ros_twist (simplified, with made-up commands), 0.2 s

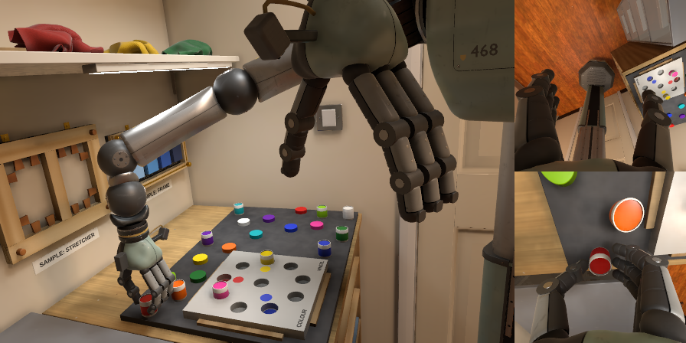R 550 -527 911, 0 1 -100, -53 85 0, 35, tips 0 -27 145, 23 26 146, 0 26 146, -23 26 146. L 485 -24 1264, 0 0 -100, 0 -100 0, 126, tips 0 76 145, 23 -74 147, 0 -74 147, -23 -74 147. Base. Camera 724 174 1357, -56 -79 -27, -80 60 -9

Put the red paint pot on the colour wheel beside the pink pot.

right_twist: {linear: {x: -0.001, y: 0.000, z: -0.003}, angular: {x: 0.00, y: 0.00, z: 0.00}}
right_gripper: {position: 0.032}
right_thumb: {thumb_x: 0.000, thumb_y: 0.014, thumb_z: 0.001}
right_index: {index_x: 0.000, index_y: -0.015, index_z: 0.000}
right_middle: {middle_x: 0.000, middle_y: -0.013, middle_z: 0.000}
right_ring: {ring_x: 0.000, ring_y: -0.015, ring_z: 0.000}
left_twist: {linear: {x: 0.000, y: 0.000, z: 0.000}, angular: {x: 0.00, y: 0.00, z: 0.00}}
left_gripper: {position: 0.126}
left_thumb: {thumb_x: 0.000, thumb_y: 0.000, thumb_z: 0.000}
left_index: {index_x: 0.000, index_y: 0.000, index_z: 0.000}
left_middle: {middle_x: 0.000, middle_y: 0.000, middle_z: 0.000}
left_ring: {ring_x: 0.000, ring_y: 0.000, ring_z: 0.000}
cmd_vel: {linear: {x: 0.000, y: 0.000}, angular: {z: 0.00}}
